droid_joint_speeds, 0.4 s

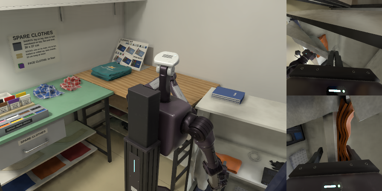R joints 19 14 -59 25 37 33 -33, 579 -218 406, 94 29 -17, 17 5 98, 77. L joints 107 -2 -124 114 -60 -48 110, 471 -56 700, 75 -20 -63, 64 1 77, 4. Torso joints 501. Base. Camera -871 -673 1661, 68 60 -43, 67 -74 2

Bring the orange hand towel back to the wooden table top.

[0.01, -0.04, 0.04, -0.08, -0.01, 0.06, -0.01, 0.30, 0.00, 0.00, 0.00, 0.00, 0.00, 0.00, 0.00, 0.98, 0.000, 0.000, 0.000, 0.000]
